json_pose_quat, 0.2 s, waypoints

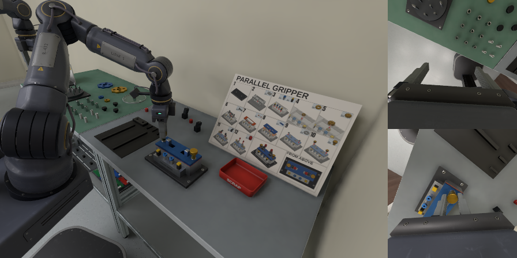R 351 -368 102, 1 0 -100, 95 33 1, 25. L 434 296 231, 0 0 -100, 0 -100 0, 110. Base. Camera -172 -666 494, 80 28 -53, 35 -94 4
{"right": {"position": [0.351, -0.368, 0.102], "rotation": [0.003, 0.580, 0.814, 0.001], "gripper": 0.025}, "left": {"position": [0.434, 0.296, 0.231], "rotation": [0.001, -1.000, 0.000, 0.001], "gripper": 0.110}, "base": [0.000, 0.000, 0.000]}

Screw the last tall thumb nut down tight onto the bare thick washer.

{"right": {"position": [0.350, -0.367, 0.102], "rotation": [0.000, 0.607, 0.795, 0.003], "gripper": 0.000}, "left": {"position": [0.434, 0.297, 0.230], "rotation": [0.000, -1.000, 0.000, 0.001]}}
